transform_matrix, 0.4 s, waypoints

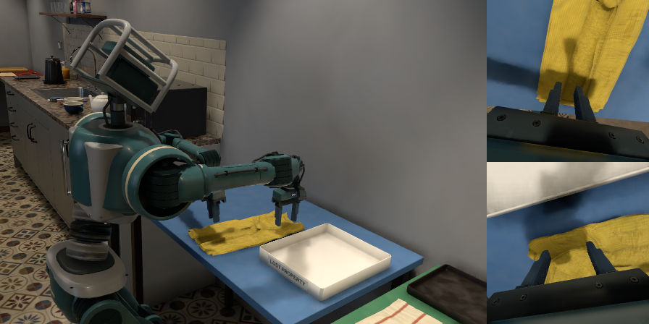R 588 -100 852, 0 2 -100, -100 2 0, 64. L 353 7 879, 13 1 -99, -10 -99 -3, 23. Base. Camera -388 -1090 1507, 58 75 -31, 80 -60 5
right matrix: -0.017 -1.000 0.001 0.588 -1.000 0.017 0.019 -0.100 -0.019 -0.001 -1.000 0.852; gripper: 0.064
left matrix: 0.986 -0.098 0.134 0.353 -0.101 -0.995 0.015 0.007 0.131 -0.028 -0.991 0.879; gripper: 0.023
base: 0.000 0.000 0.000

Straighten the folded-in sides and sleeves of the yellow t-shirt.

right matrix: 0.000 -1.000 -0.001 0.585 -0.997 0.000 0.083 -0.005 -0.083 0.001 -0.997 0.864
left matrix: 0.982 -0.112 0.154 0.393 -0.116 -0.993 0.014 0.036 0.151 -0.032 -0.988 0.863
